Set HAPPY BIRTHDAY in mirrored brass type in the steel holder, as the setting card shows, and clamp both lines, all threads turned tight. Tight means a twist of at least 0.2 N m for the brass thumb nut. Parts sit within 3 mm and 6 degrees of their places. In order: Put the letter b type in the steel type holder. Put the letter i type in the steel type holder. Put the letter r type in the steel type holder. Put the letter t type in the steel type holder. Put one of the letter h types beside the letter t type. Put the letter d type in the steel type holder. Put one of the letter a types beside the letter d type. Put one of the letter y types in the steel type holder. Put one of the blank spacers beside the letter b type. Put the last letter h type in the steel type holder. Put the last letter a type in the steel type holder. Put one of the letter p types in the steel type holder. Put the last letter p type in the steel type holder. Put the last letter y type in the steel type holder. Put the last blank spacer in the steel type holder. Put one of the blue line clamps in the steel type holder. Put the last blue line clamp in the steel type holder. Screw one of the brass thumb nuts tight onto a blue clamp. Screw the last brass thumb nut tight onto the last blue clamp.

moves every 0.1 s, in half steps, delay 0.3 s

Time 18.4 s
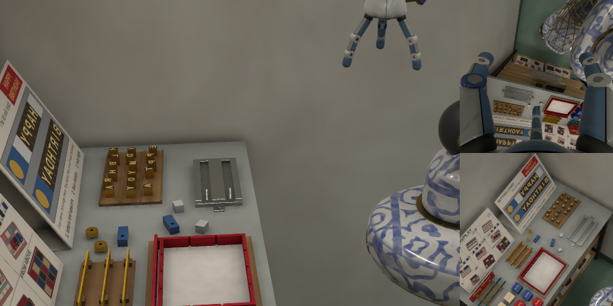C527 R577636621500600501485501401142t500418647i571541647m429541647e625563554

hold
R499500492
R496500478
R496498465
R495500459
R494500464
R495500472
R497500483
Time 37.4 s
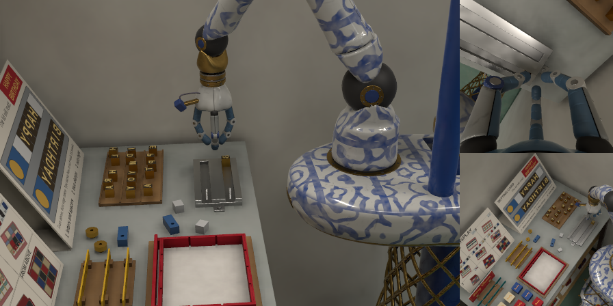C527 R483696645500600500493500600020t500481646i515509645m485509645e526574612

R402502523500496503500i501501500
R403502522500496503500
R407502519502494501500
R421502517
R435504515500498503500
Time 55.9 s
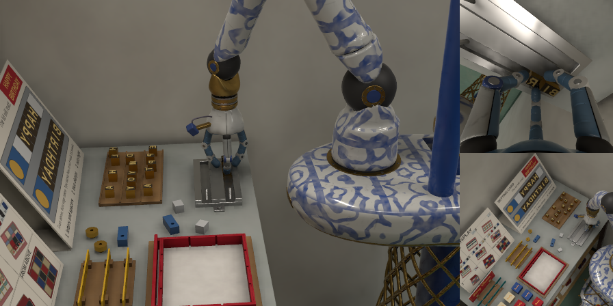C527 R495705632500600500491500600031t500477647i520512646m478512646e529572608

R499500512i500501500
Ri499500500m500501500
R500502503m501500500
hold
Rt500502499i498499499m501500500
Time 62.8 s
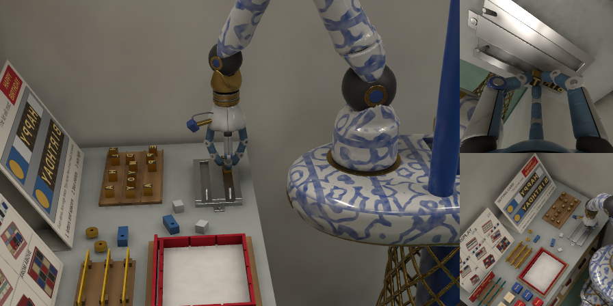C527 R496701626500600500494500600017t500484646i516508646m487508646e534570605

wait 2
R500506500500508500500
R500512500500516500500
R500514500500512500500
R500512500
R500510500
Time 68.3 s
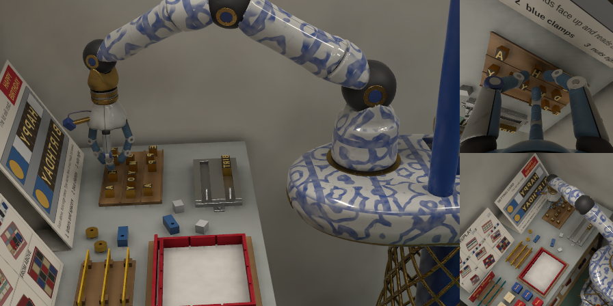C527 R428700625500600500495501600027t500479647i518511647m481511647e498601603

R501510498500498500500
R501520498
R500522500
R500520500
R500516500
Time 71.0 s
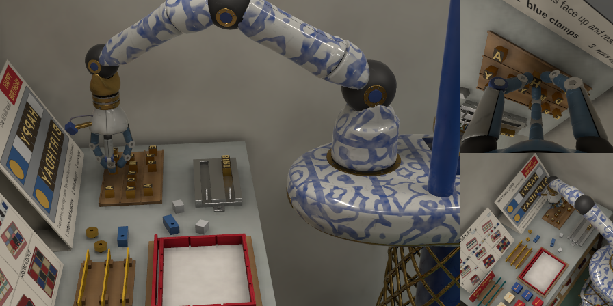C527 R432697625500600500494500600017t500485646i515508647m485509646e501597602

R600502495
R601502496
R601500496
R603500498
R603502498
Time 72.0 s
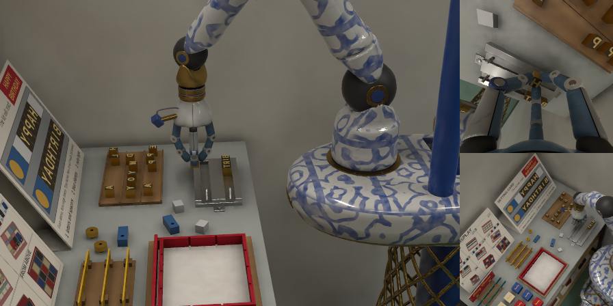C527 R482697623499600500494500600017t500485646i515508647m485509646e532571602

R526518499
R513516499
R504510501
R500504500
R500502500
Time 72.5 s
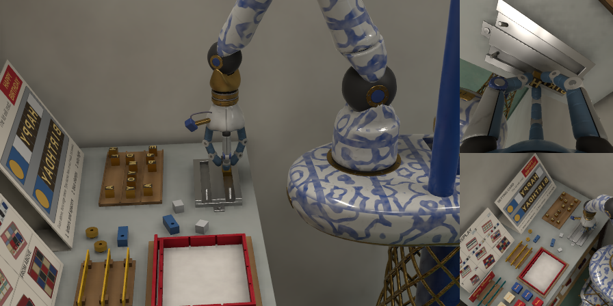C527 R495700622500600499494501600017t500485646i515508647m485509646e536569603

hold
R500500500
hold
hold
R497506500500502500500
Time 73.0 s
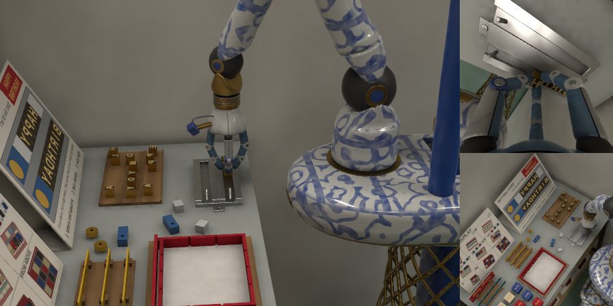C527 R496701622500600499494501600017t500485646i515508647m485509646e535569603

R497514500
R497514500500502500500
R500510500i487495494
R500510500
R499512502
hold
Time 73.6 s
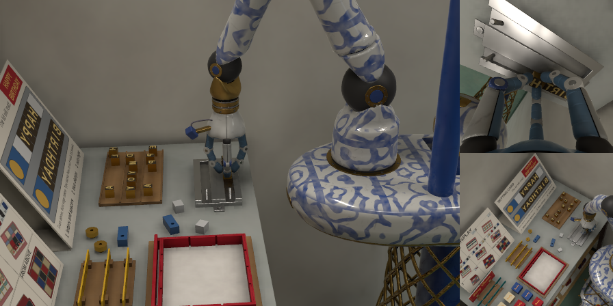C527 R495704622500600499495501600017t500485646i515509647m485509646e532571604

R500502500
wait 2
Rt500504498i493497497m506497497
Rt500499500i499500500m501500500
R499502502i501501500m499500500
Rt500499500i502501500m499501500
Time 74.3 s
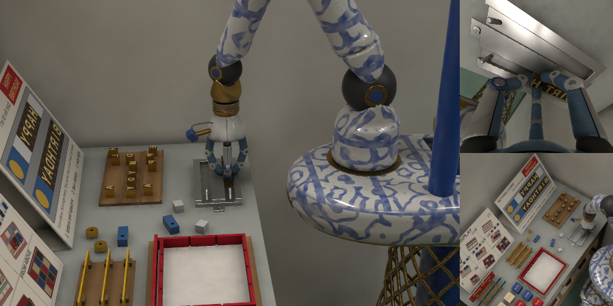C527 R495705622500600499495501600017t500485646i515508646m485509646e531571604

Rt500499500i502502500m498502500
R500502500t500498499i503502500m497502500
Rt500494500i505503501m495504501
Ri506504501m494504501
Ri506504501m494504501
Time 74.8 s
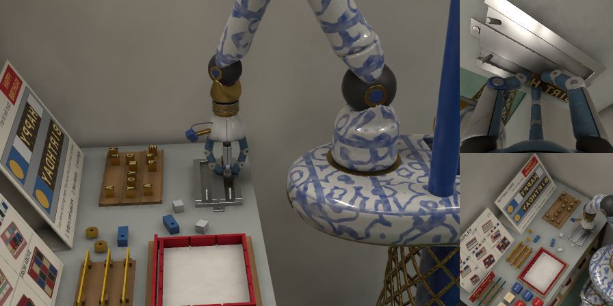C527 R495705622500600499495501600022t500482646i516509646m482510646e530571604

Ri506503501m495504501
Ri505503501m496503501
R500500503
R500498507
R500500510i502501501m498501501
R501500513500498500500i499500501m500500501
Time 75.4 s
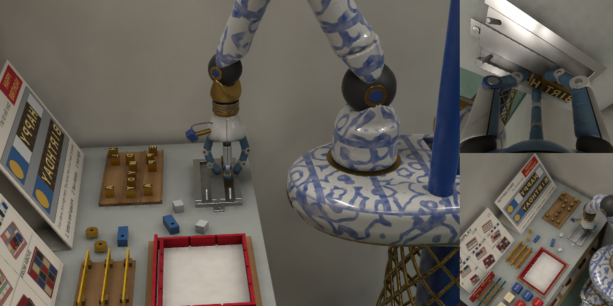C527 R495705623500600499495501600033t500477647i521512646m478513646e531571604

R501500513i498499501m501499501
R501500513
R501500513i498499500m501500500
R500500510m501500500
Ri499500500
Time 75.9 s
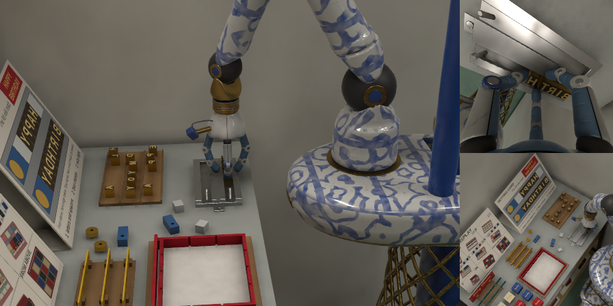C527 R495705626500600499494501600033t500476647i522512647m478512647e530571606

Rm501500500
hold
hold
R500498497t500501500
R500492493i500500499m501499500
R499478494
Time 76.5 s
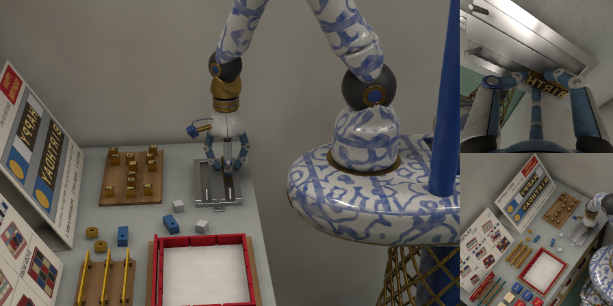C527 R495705627500600499494501600032t500476647i520512647m479513647e530571606

R496466499t500503500i498499500m503498500
R477464508t500503499i496498499m504498498
R455468515t500502500i499499500m502499500
R432482523501502498500t500502499i498499499m503498499
R415494530500504500500t500500501i500500501m500500501
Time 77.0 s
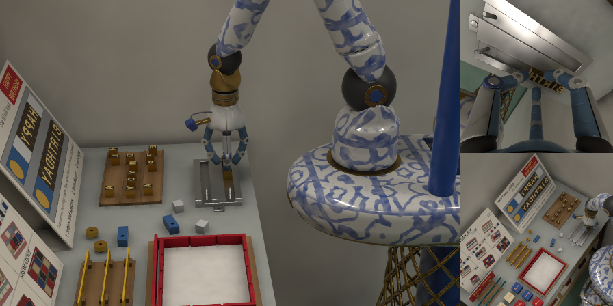C527 R492698627499600499495501600026t500479646i518510646m482511646e535569605

R406500531500504500500
R403502532500504500500
R402502533502506501500
R401502535500504503500
R402500533500504503500
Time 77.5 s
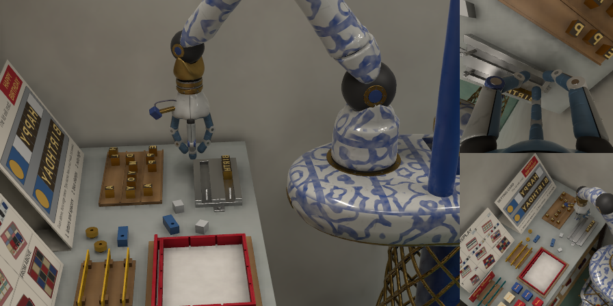C527 R467696635501600499498501600025t500479647i518510647m482510647e521577605

R407500529
R420502526500502503500
R435504522500504503500
R451508517
R466510510
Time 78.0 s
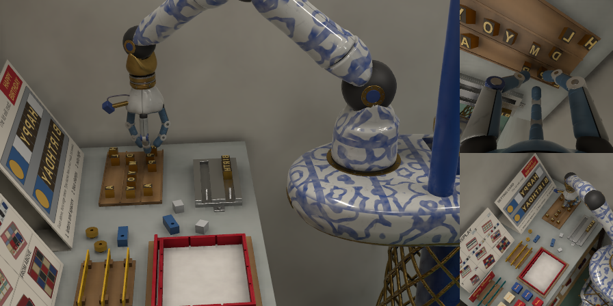C527 R444697643501600499501501600025t500479647i518510647m482510647e505592610

R483510507
R495510504
hold
hold
R500500500
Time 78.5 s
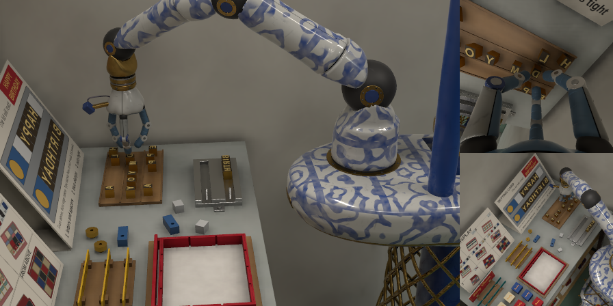C527 R436700646500600499503501600025t500479647i518510647m482510647e500599612

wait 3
R501510498
R501518498500498500500
R500520500
R502520501
R500518500
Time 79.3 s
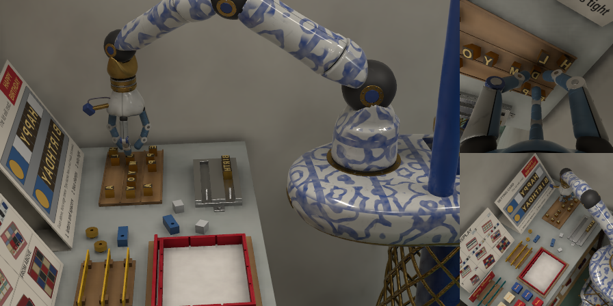C527 R436702645500600499502501600025t500479647i518510647m482510647e500600612

R500514500
hold
hold
hold
Rt500506500i495497500m505497500
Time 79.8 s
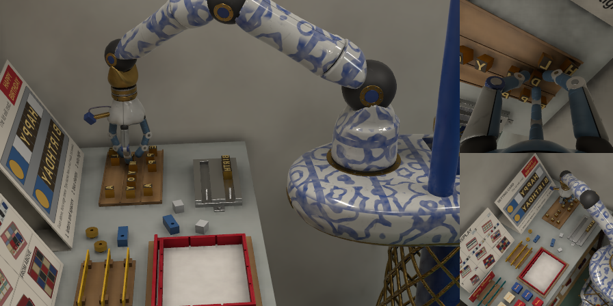C527 R436706646500600499502501600025t500479647i518510647m482510647e498602613

hold
Rt500506499i495497499m505497499
Rt500503498i496498498
Rt500506497i492496496m508496496
Rt500509496i488493494m512493494
Rt500510496i487493493m512493493
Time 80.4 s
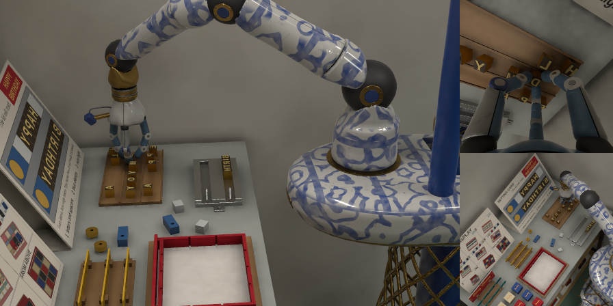C527 R436706646500600499502501600019t500483647i516509648m485509648e498602613

hold
Rt500509496
Ri488493494
hold
R501492498
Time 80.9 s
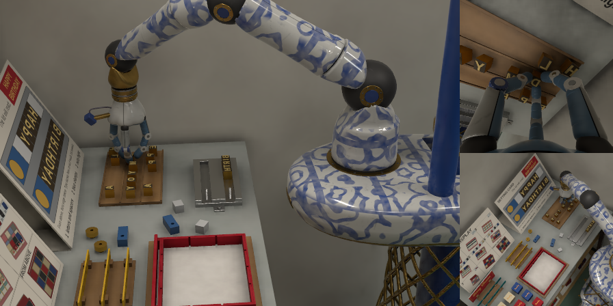C527 R436706646500600499502501600017t500484647i515509647m485508647e498602613

R501476498
R507462497
R517454493
R534460483
R559478473498498499500
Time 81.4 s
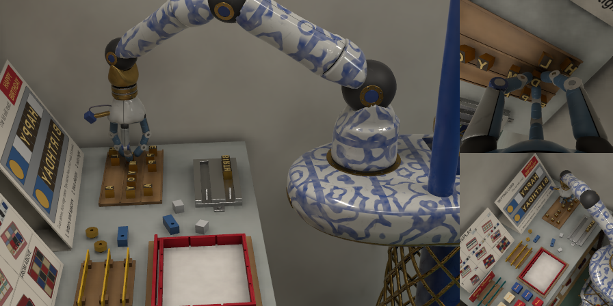C527 R437702645500600500502500600017t500484647i515508647m485508647e500599612

R575492468
R584500462501496498500
R589502458501496498500
R590502457
R592502458498498499500
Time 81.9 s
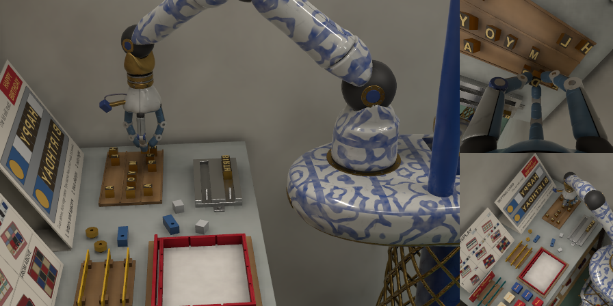C527 R454696638499600500500500600017t500484647i515508647m485508647e512585607

R592502458498496499500
R589500458500496497500
R585500460500496497500
R577504464
R565506471500498497500
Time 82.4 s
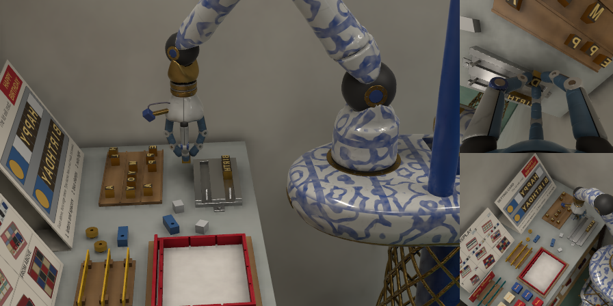C527 R477696627499600500497500600017t500484647i515508647m485508647e528572603

R549510476
R532516483
R516518492
R507514497
R500508500
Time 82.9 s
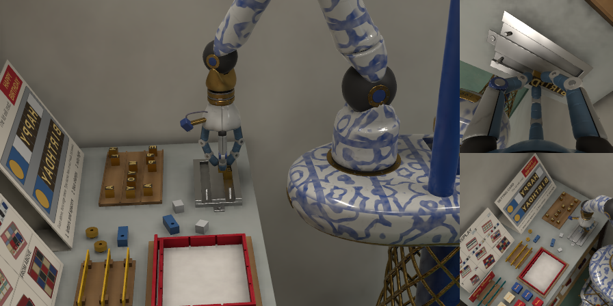C527 R495699618500600500495500600017t500484647i515508647m486508647e537568601

hold
hold
hold
R499506502500498500500
R499514502500496500500
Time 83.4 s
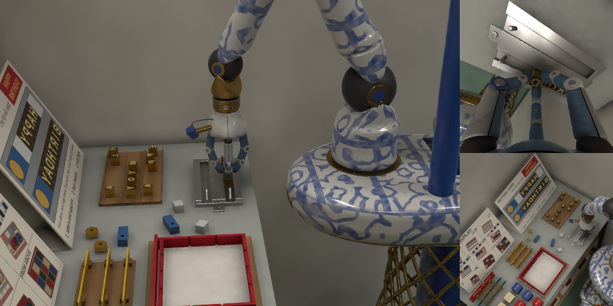C527 R496701618500600500495500600017t500484647i515508647m486508647e535569601

R499514502
R500512500
R500510500
R500510500t500507497i491495495m509496496
R499506502t500502499i497498499m503498499
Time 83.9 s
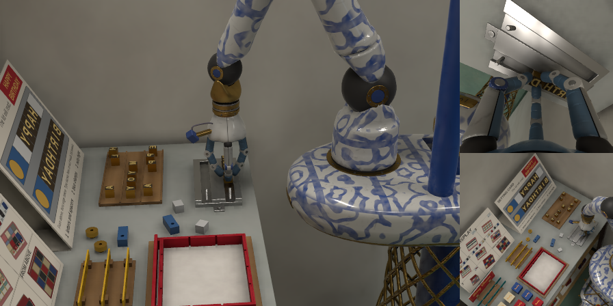C527 R496704618501600500493500600017t500484647i515508647m485508647e532570602

Rt500499500i501500500m499500500
Rt500499500i501501500m499501500
Rt500498500i502501500m499501500
Rt500498500i503502501m498502500
Rt500494499i506504500m495504500
Ri507504500m494504500
Rt500497500i507504501m494504501
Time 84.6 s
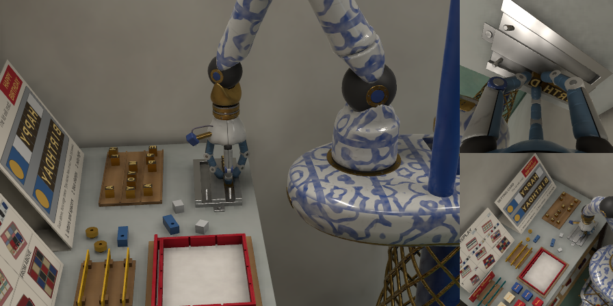C527 R496705618500600500493500600021t500481647i516509646m484509646e531571602

Ri506503501m495503501
Rm496503501
R500500503
R501500506i503502502m497502501
R501498508i501502502
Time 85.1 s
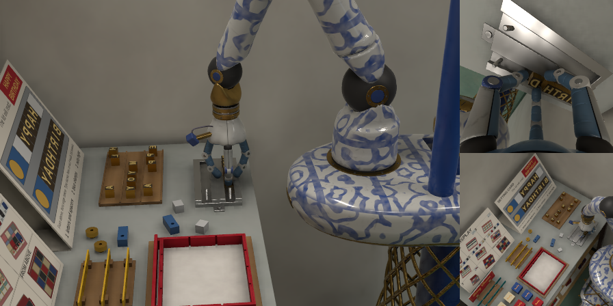C527 R496705618500600500493500600033t500477647i522512646m478513646e531571602

R499500512
R498500513i500501501m502499500
R499500514i500501501m503498500
R499500514500502500500
R499500512i499501500
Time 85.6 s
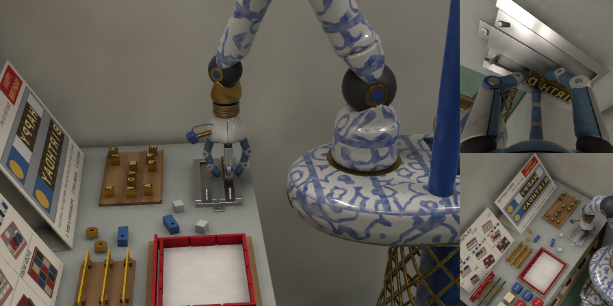C527 R496705621500600500493500600035t500477647i522513647m477514647e531571603

R500500507m501499500
hold
Ri499500500
Rt500501499i499499499
hold
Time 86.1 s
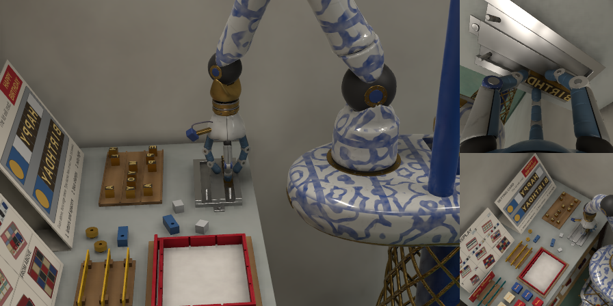C527 R496705623500600500494500600032t500476647i520512647m479512647e531571604

R501498496
R500492493
R499480494
R495470496t500502500i498499500m502499500
R482464494t500503499i497498499m504498498
R464466489t500501500i499499500m502499500
R440480481t500502500i498498499m503498499
R420494474t500504499i494496498m506496498
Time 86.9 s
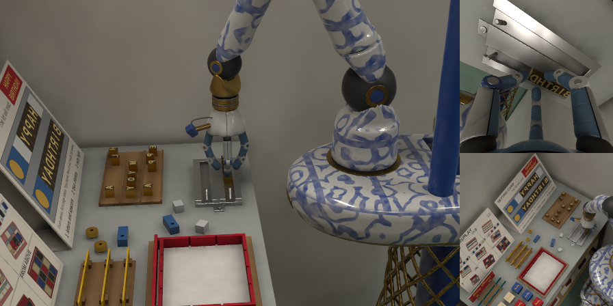C527 R494699622500600500494500600028t500478646i519511646m481511646e536569603

R409502472t500501500i499499500m501499500
R405502471t500498501i502501501m498502501
R407502472
R411502473m497502501
R424502475
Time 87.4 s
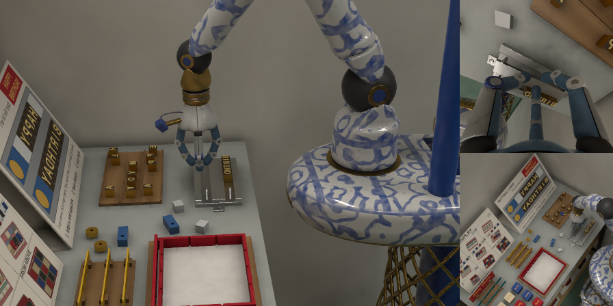C527 R475697616501600500494500600020t500481646i515509645m485508645e525575597

R438502480
R453506486500498503500
R468510489
R485510494
R496510499
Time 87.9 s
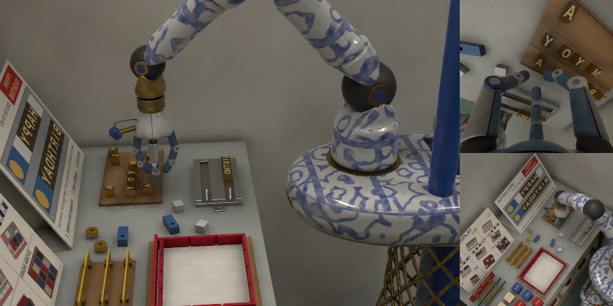C527 R453697609501600500494500600027t500478647i518511646m482511647e514584594

hold
hold
hold
R502510501
R502520501500502500500
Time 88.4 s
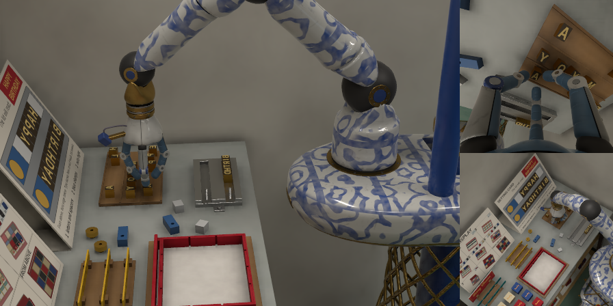C527 R450700608500600500493500600027t500478647i518511646m482511647e512585593

R502522501
R500518500
R500516500
R500514500
R500508500
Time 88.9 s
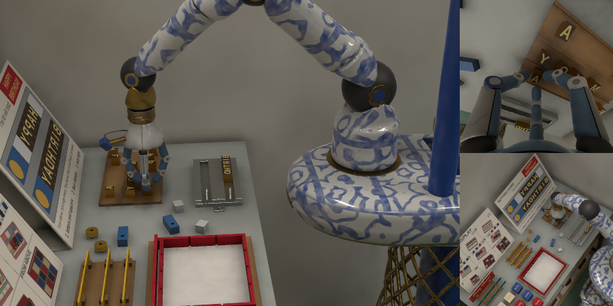C527 R451704608500600500494500600027t500478647i518511646m482511647e510587593

hold
hold
Rt500506500i496498500m504497500
hold
Rt500506500m505497500
Rt500506500i501500500m501500500
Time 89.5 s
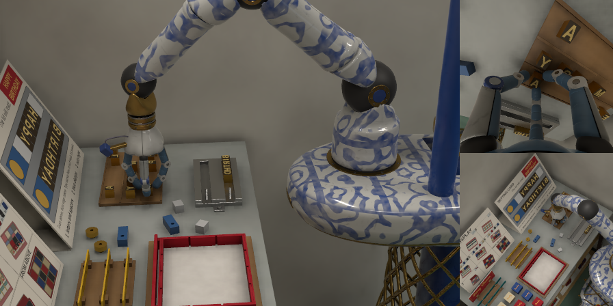C527 R451706608500600500494500600026t500479647i518510646m482510647e509588593

Rt500503498i496498498m505498497
Rt500506496i492495496m509495495
Rt500507495i487493493m512492493
Rm511494495
Ri488494494
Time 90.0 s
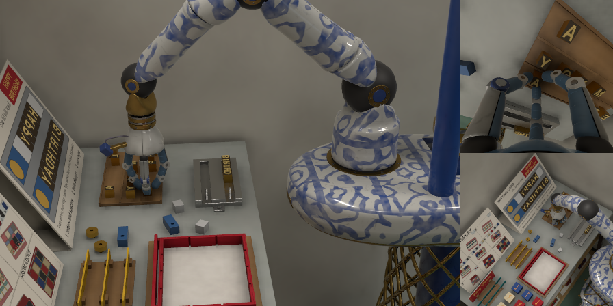C527 R451706608500600500494500600019t500485647i517510647m485509647e509588593

hold
Rt500507497
hold
hold
R502482501
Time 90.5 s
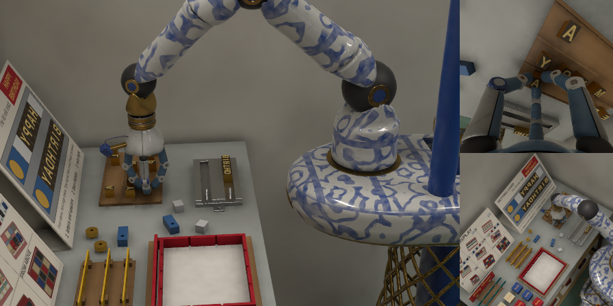C527 R451706608500600500494500600017t500485646i516509646m486508646e509588593

R504466501
R516456502
R529454504
R556470508
R579490510
R592500512
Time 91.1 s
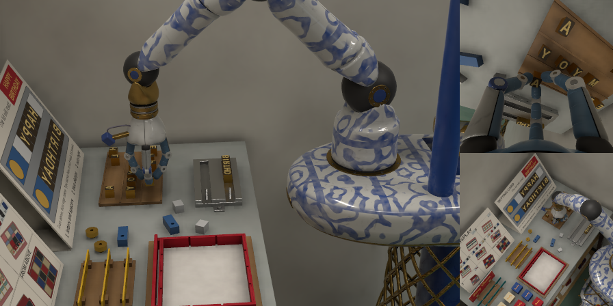C527 R456696609500600500494500600017t500485646i516509646m486508646e515582594

R598502514
R600502515
R596502514
R583504511i488495495m511496495
R569508507
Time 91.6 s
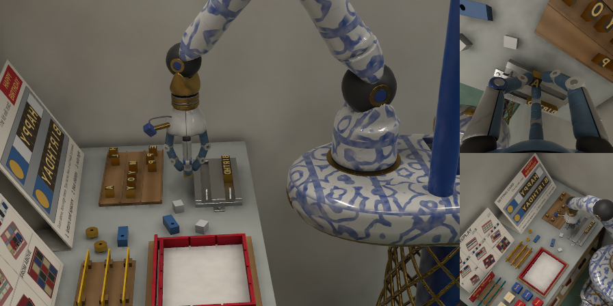C527 R482696613499600500494500600017t500485646i516509646m486508646e531572597

R545514505
R526518504
R513516502498500499500
R503512502
R502506501i487495494
